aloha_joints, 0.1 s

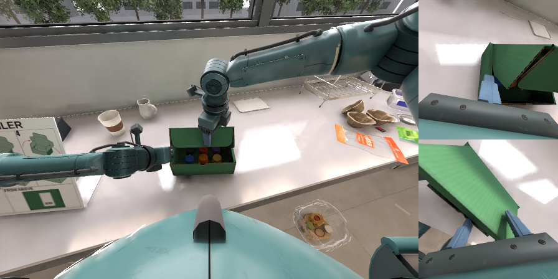R joints 113 15 -111 98 100 -70 17, 457 -14 995, 19 0 -98, 87 -46 16, 74. L joints 71 59 -95 136 24 -63 93, 432 148 921, 68 -23 -70, -9 -97 24, 0. Torso joints 395. Base. Head 0 46. Camera 108 0 1325, 70 0 -72, 0 -100 0
[1.241, 1.029, -1.657, 2.370, 0.423, -1.105, 1.622, 0.00, 1.967, 0.259, -1.945, 1.717, 1.738, -1.229, 0.297, 0.67, 0.395, 0.000, 0.000, 0.000, 0.001, 0.800]

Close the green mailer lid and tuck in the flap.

[1.235, 1.016, -1.669, 2.346, 0.438, -1.097, 1.615, 0.00, 1.966, 0.259, -2.007, 1.847, 1.565, -1.141, 0.483, 0.67, 0.395, 0.000, 0.000, 0.000, 0.001, 0.800]
